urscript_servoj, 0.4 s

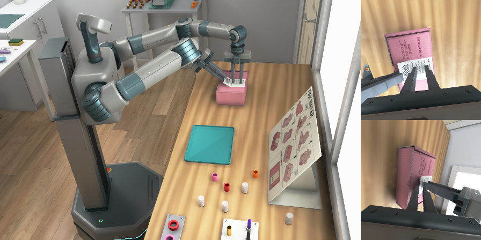R joints 115 -9 -111 95 -111 89 31, 661 111 112, 73 -23 -64, 61 -19 77, 13. L joints 99 16 -88 66 95 -98 -57, 730 93 93, 0 0 -100, 96 -29 0, 28. Torso joints 545. Base. Camera 409 -1538 1104, 0 80 -60, 100 -6 -8
servoj([2.0015, -0.1489, -1.9288, 1.6503, -1.9454, 1.5544, 0.5444]) # right
rq_move(229) # right
servoj([1.7239, 0.2783, -1.5288, 1.1444, 1.6611, -1.7052, -0.9908]) # left
rq_move(199) # left
set_torso([0.545])
set_base([0.000, 0.000, 0.0000])

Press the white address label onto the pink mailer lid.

servoj([2.1003, -0.0150, -1.7983, 1.8357, -1.7904, 1.6103, 0.5392]) # right
servoj([1.7529, 0.3500, -1.5217, 1.3053, 1.7006, -1.7246, -0.8980]) # left
set_base([0.000, 0.000, 0.0004])
